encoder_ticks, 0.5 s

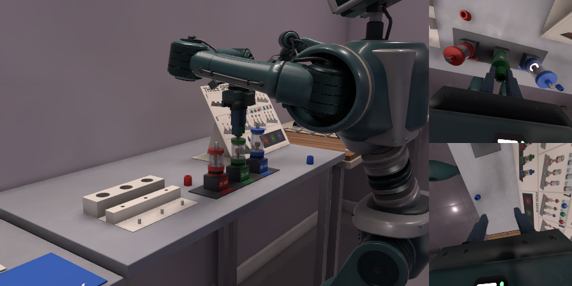R joints 95 65 -77 107 -82 106 133, 420 -320 215, 0 0 -100, 100 0 0, 57. L joints 100 16 -93 99 -80 88 -97, 406 3 158, 0 0 -100, 0 -100 0, 22. Torso joints 404. Base. Camera -305 1053 406, 59 -78 -22, -79 -61 0
3131,2788,1172,3263,1110,3259,3561,57,3190,2233,987,3178,1136,3053,939,22,404,0,0,2048

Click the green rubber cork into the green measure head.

3130,2787,1172,3262,1110,3259,3560,57,3176,2233,976,3180,1120,3040,941,0,404,0,0,2048
